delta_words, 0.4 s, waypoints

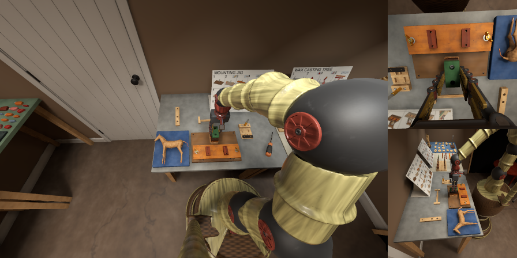R 131 675 399, -1 100 0, -100 -1 -4, 39. Base. Head 0 58. Camera 802, 0 85 52, 100 0 0

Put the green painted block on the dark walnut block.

R down 9 near 1 close 9 B500500500
